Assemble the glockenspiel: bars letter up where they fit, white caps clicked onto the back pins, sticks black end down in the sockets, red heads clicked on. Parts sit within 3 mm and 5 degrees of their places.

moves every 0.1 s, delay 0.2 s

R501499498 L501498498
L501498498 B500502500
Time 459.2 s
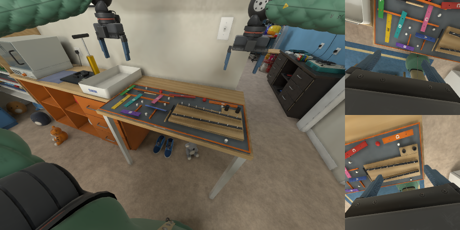C541 R573550383500600500594500465110e657511290 L433541397500600500593500464110e334515324 E521541

B500506500
B500513500
R498498500 B500520500
R498498500 B499526500
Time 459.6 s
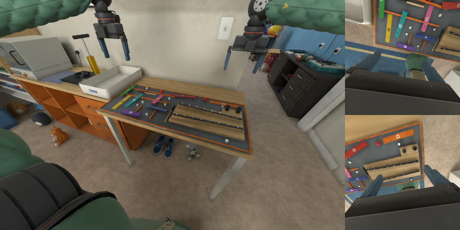C541 R573550383500600500593500465110e657511290 L433541397500600500593500464110e334516324 E521541

B499532500
B499538500
B499543500
B499548499
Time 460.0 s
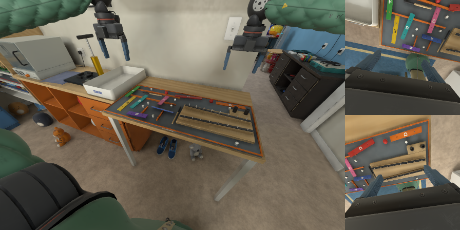C541 R572550383500600500593500465110e658511290 L432541397500600500593500464110e336516323 E521541

B499552500
B499555500
B499558500
B499561500
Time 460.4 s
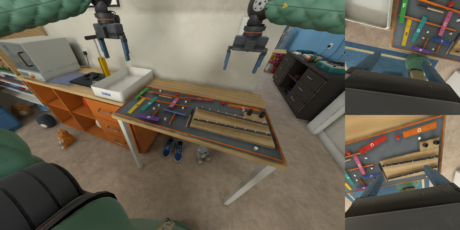C541 R572550383500600500593500465110e659511289 L433541397500600500593500464110e336516323 E521541

B499560500
B499560500
B499560500
B499559500
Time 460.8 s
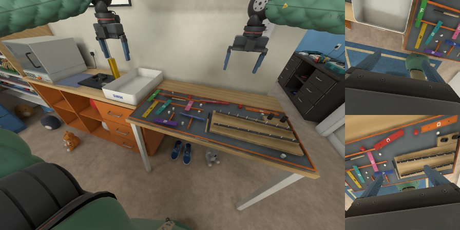C541 R573550383500600500593500465110e660511289 L433541397500600500593500464110e337516322 E521541

B499558500
B499555500
B499551500
B499548500
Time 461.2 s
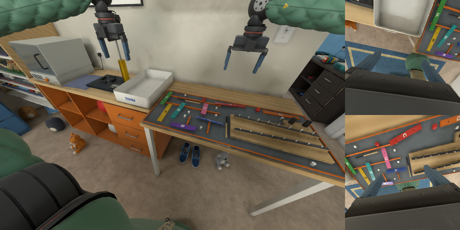C541 R573550383500600500593500464110e660511289 L433541397500600500593500464110e337515323 E521541

B499542500
B499537500
B499531500
B499524500
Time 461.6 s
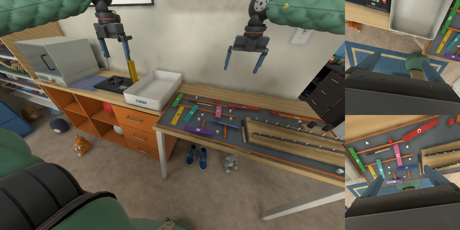C541 R573550383500600500593500464110e660511289 L433541397500600500593500464110e337515323 E521541

B499519500
B500511500
B500505500
hold
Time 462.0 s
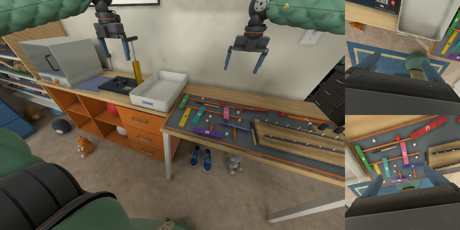C541 R573550383500600500593500464110e659511289 L433541397500600500593500464110e336515323 E521541

hold
hold
hold
hold
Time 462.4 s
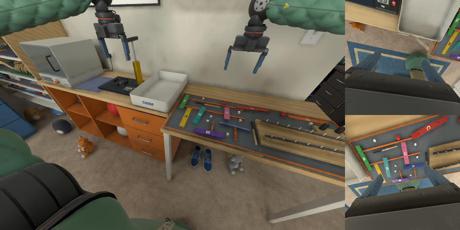C541 R573550383500600500593500464110e657511290 L433541397500600500593500464110e334515324 E521541

hold
hold
E498500
E482497
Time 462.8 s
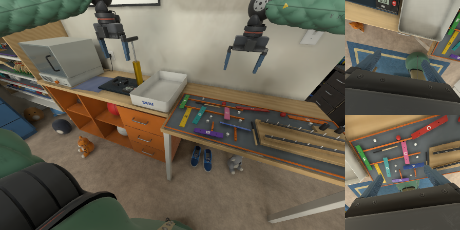C541 R573550383500600500593500464110e657511290 L433541397500600500593500464110e334515324 E521541

E453493
E417487
E389483
E374481
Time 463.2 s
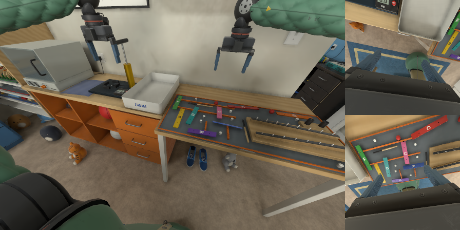C540 R557550390500600500597500474110e650511306 L416541389500600500597500474110e325516306 E515540

E377482
E398485
E433490
hold
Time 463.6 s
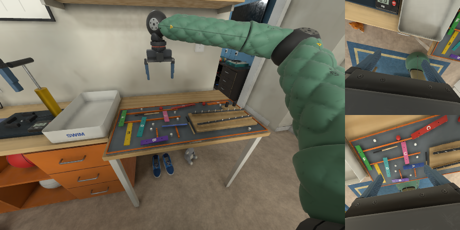C536 R472552398500600500597500524110e594513369 L349543329500600500597500524110e310517212 E486535

hold
hold
hold
hold
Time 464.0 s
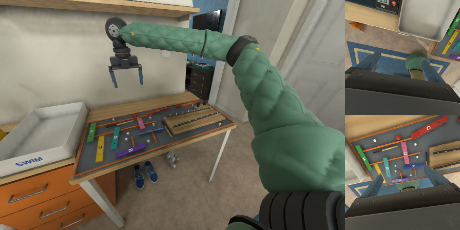C534 R444552391500600500591500541110e569513384 L335543302500600500591500540110e316518180 E476534

hold
R507503507499505500460
R512510516499511499460
R518524525498519498460
R520536528497526497460
R522542530496531497472e508517504
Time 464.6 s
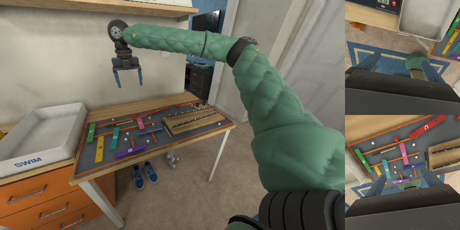C534 R446554394501600499594499534082e571515384 L334543302500600500591500541110e316518180 E476534

R521539528497532496500e506517504
R520537526498532496500e504517504
R519538526498532495500e502517504
R520537527498532495500e501516504
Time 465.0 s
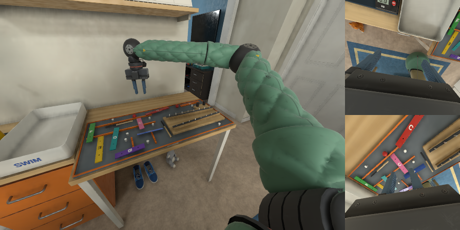C534 R454570406504600493600495493036e576521385 L334543302500600500591500541110e316518180 E476534

R520539527498532495500e499518505
R521542528499531495500e499519505
R520542528499529495500e497520505
R516538523500523496500e497518504
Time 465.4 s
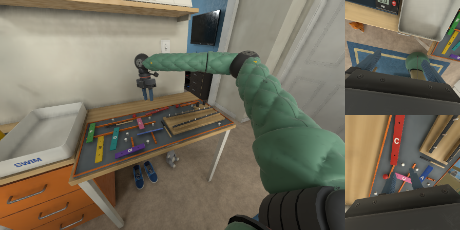C534 R461587417507599487585487449036e579527386 L334543301500600500591500541110e316518180 E476534

R512530516500516497500
R507517508501508499500
hold
R501498499500500500500
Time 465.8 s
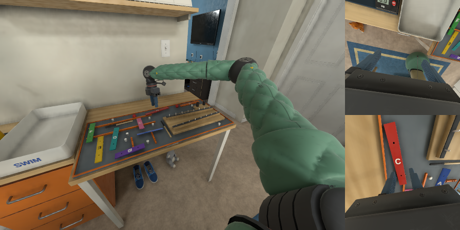C534 R467603427508598483561482423036e579534387 L334543301500600500591500541110e316518179 E476534

R501498499500500500500
R501500500
R501507500
R501514499
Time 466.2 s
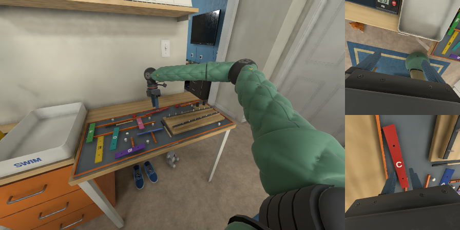C534 R468605428508598483560482422036e580534387 L334543301500600500591500541110e316518180 E476534

R501516498
R501513499
R501510499
R501507499
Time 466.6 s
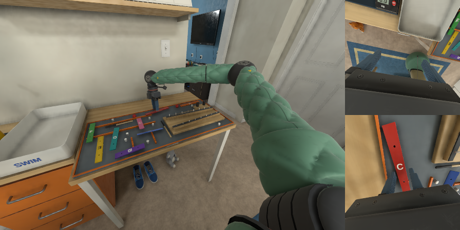C534 R468610428508598483560482422036e579537388 L334543301500600500591500541110e316518180 E476534

hold
R501500500
R501499500500501500464
hold
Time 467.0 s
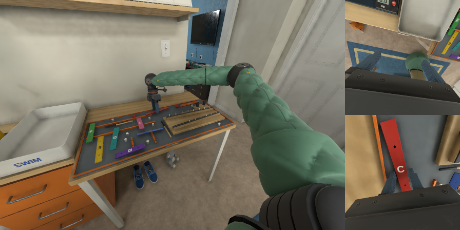C534 R468614427508598483560482422036e579539388 L334543301500600500591500541110e316518180 E476534

hold
hold
hold
hold
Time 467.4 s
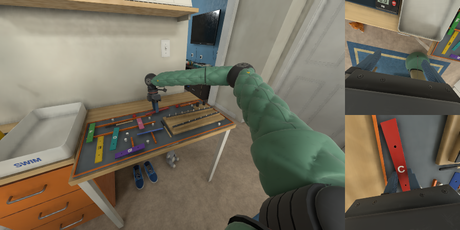C534 R468614428508598483559482421027e579539388 L334543301500600500591500541110e316518180 E476534

hold
hold
R502497499
hold
hold
R501498499
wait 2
R501495500
R501490500
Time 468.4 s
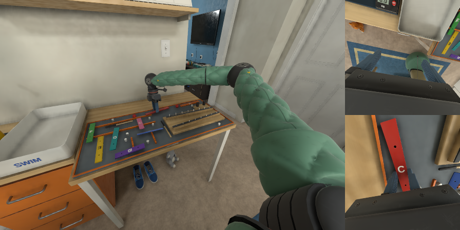C534 R468613427508598483559482421027e580538388 L334543301500600500591500541110e316518180 E476534

R501484499
R502480498500498501500
R507476493500492502500e503491498
R513474485500484503500
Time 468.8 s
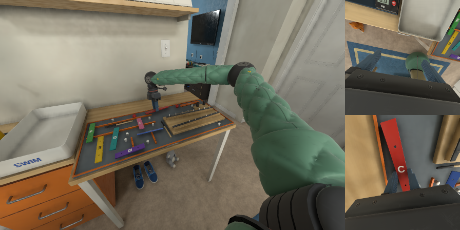C534 R468610427508598483559482421027e580537388 L334543301500600500591500541110e316518180 E476534

R520478477501477504500
R525485471501472505500
R527491469501470505500
R525495470501471505500e528503491
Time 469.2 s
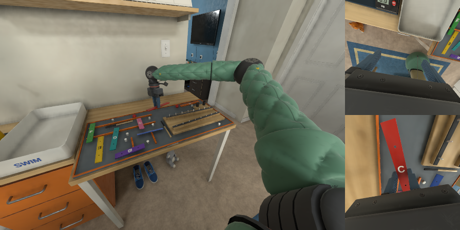C534 R473601422507599486575485435027e587533385 L334543301500600500591500541110e316518180 E476534

R524497471501470504500
R523497472502470504500
R524497471502469504500
R525497470503470504500
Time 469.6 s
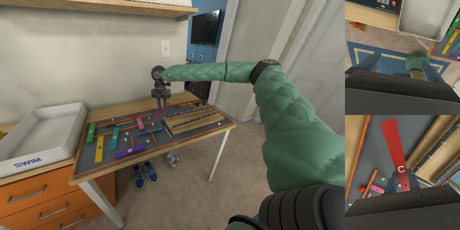C534 R483599410505599491596492473027e602534381 L334543301500600500591500541110e316518180 E476534

R526499469503470504500e530505486
R526500469503472503500
R523503473502478502500
R518507478501484501500
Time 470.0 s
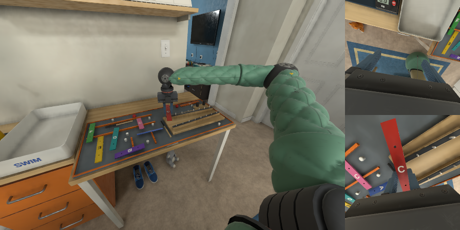C534 R493598397502600497599498517027e616537375 L334543302500600500591500541110e316518180 E476534

R510506489501491501500
R504502496
hold
hold
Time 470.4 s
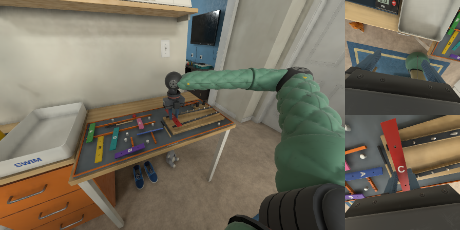C534 R500601389500600500591500541027e624539370 L334543302500600500591500541110e315518180 E476534

hold
R501500499
R501502499
R500503499
R500504500
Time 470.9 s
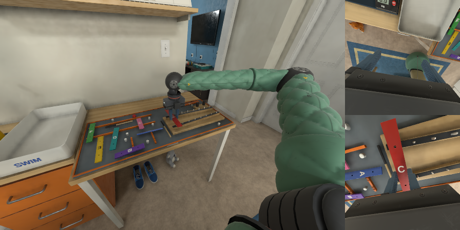C534 R500601389500600500591500541027e625540370 L334543302500600500591500541110e315518180 E476534

R501504500
R502504499
R502505499
R502506499
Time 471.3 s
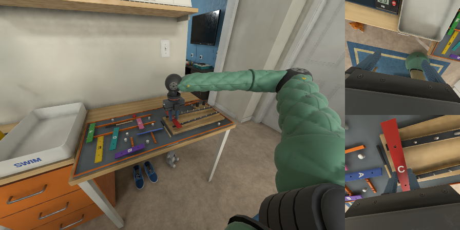C534 R500603389500600500591500541027e624540371 L334543302500600500591500541110e316518180 E476534

R501505499
R501504499
R501503499
hold
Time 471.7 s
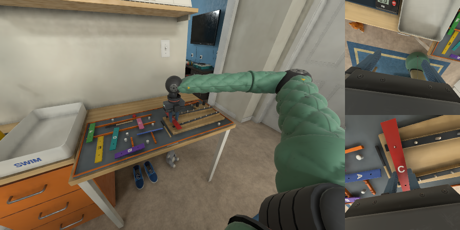C534 R500605389500600500591500541027e624541371 L334543302500600500591500541110e316518180 E476534

hold
hold
R502499499500500500510
R502499499500500500506
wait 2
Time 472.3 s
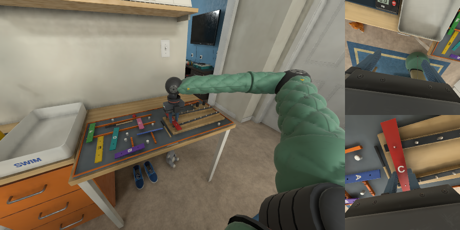C534 R500606389500600500591500541027e624542371 L334543302500600500591500541110e316518180 E476534

R501497500
R501493500e495496502
R501487499e496492501
R501482499
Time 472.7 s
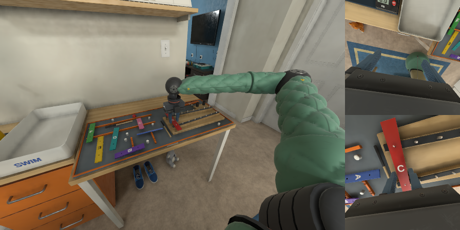C534 R500606389500600500591500541033e624542371 L334543302500600500591500541110e315518180 E476534

R504481506500504500500
R510484520500510500500
R517490533500517500500
R523496545500525500500
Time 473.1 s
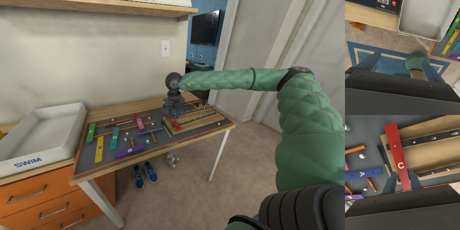C534 R500600390500600500592500539033e625539370 L334543302500600500591500541110e316518180 E476534

R526501550500530500500e505503497
R524503548500530500500e502502499
R523503547501531500500e499502501
R522503545501531500500e498503502
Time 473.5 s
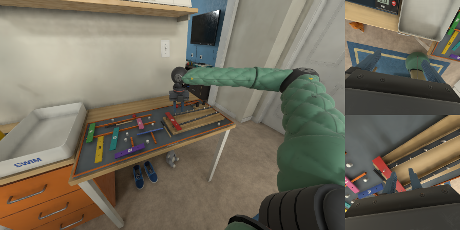C534 R508598407500600500600500507033e628539368 L334543302500600500591500541110e315518180 E476534

R522503544501532500500e496502503
R522503543500531500500 L501499499
R522503544500530500500
R523504546501531500500
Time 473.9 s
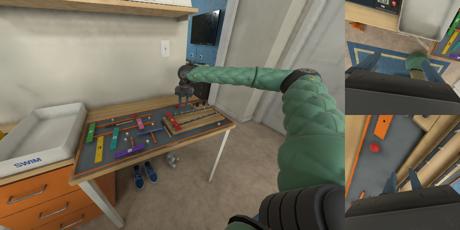C534 R517600426500600500593500462033e629540367 L334543302500600500591500541110e315518180 E476534

R523504547501531500500
R524504548501529500500e485500510
R521507543501524500500
R517510534501518500500
